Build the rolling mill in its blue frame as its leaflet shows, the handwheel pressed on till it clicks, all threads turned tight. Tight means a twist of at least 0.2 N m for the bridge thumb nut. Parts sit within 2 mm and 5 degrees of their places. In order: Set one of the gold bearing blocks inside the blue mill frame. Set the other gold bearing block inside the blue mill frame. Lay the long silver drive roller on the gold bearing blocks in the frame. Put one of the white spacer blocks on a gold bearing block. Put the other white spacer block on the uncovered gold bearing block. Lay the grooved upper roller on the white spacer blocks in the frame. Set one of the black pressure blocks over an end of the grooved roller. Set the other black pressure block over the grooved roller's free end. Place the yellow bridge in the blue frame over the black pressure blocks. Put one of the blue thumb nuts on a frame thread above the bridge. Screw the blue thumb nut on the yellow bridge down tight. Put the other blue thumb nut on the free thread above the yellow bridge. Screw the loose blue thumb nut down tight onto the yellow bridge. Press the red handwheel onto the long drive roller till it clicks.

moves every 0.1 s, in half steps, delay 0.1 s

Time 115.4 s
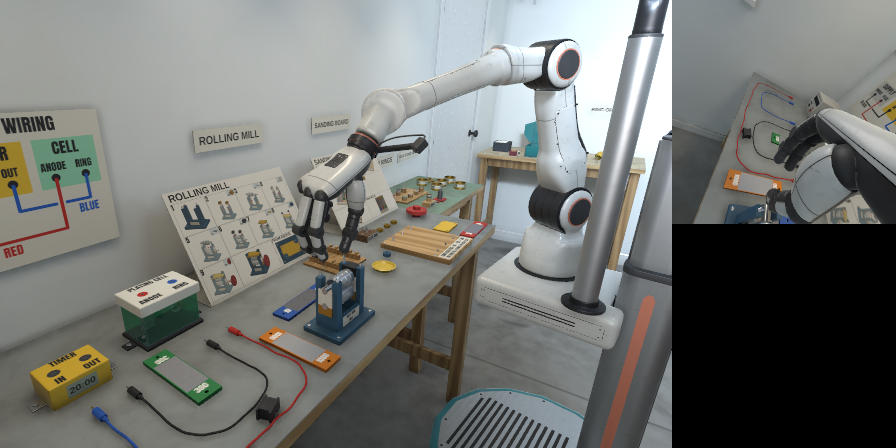C520 R500580429496600496420495440039t521537677i534596678m509597678r486557594l470555585e620494485

B466556501
B467555502
B468552501
B471547501
B475541501
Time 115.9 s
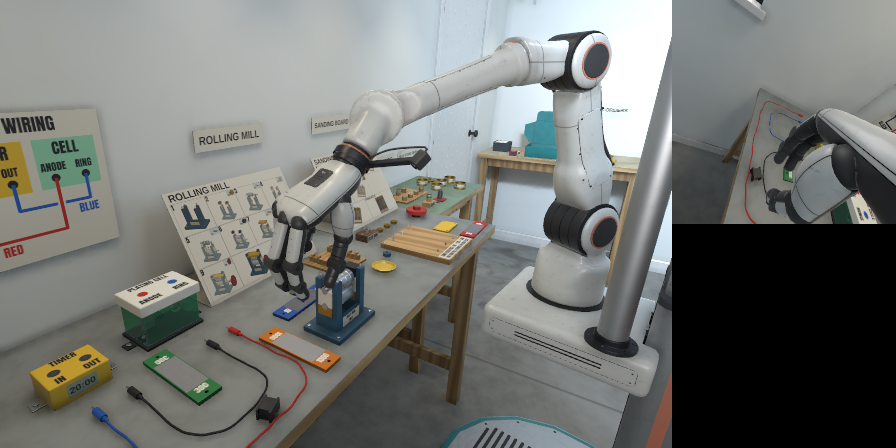C520 R492580390497600497420495440039t521537677i534596678m509597678r486557594l470555585e613494450

B480534501
B484527500
B489519500
B494509501
hold
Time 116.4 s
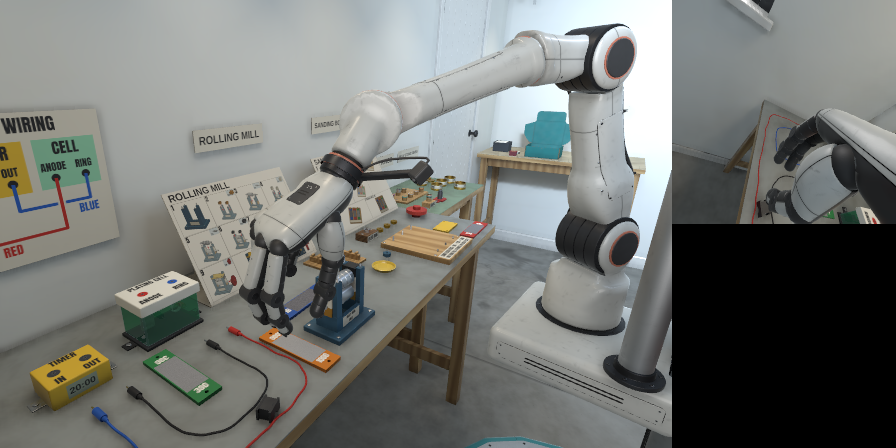C520 R488580370497600497421495439039t521537677i534596678m509597678r486557594l470555585e609494431

hold
hold
hold
hold
hold
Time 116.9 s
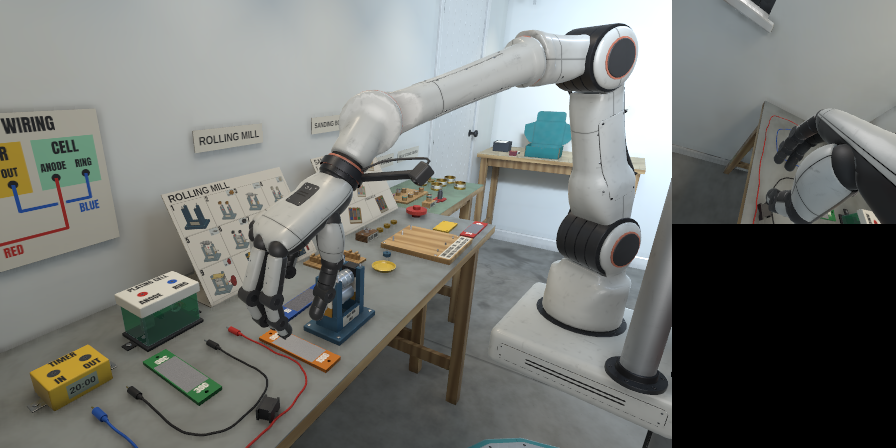C520 R488580369497600496421495439039t521537677i534596678m509597678r486557594l470555585e609494430

R501500502
R495512507500504500500
R486526512500508500500
R482536516500516500500
R480538517500526500500
R482538516500532500500
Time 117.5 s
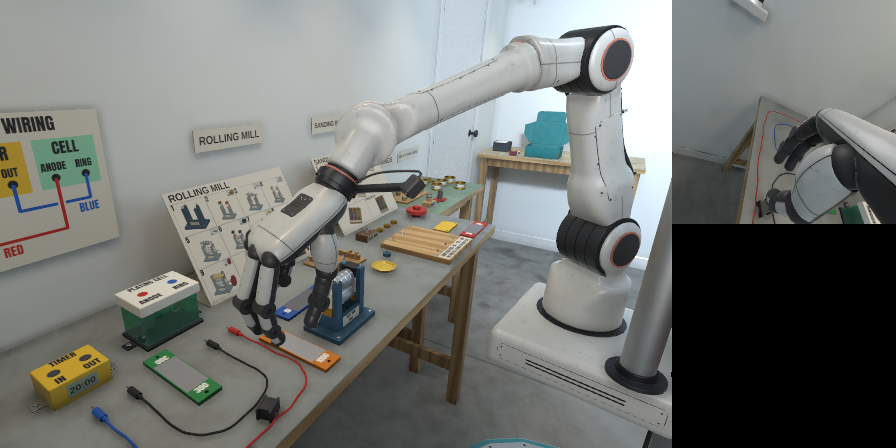C520 R486585371497600497417496445039t521537677i534596678m509597678r486557594l470555585e607495429

R483536514500534503500
R486534512500532503500
R487530509501530502500
R485532510501530502500
R486532512501532502500
